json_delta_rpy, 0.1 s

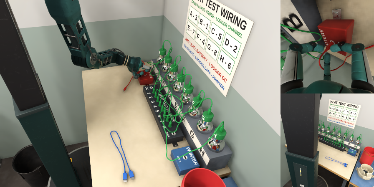R 510 146 70, 70 8 -71, -42 84 -33, 20, tips 0 -19 136, 16 9 136, -16 9 137. Base. Camera -55 -745 797, 39 65 -65, 86 -51 1

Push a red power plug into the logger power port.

{"arm": {"position": {"x": -6.9, "y": 0.3, "z": 9.0}, "rotation": {"roll": -0.4, "pitch": 0.2, "yaw": 0.0}}}
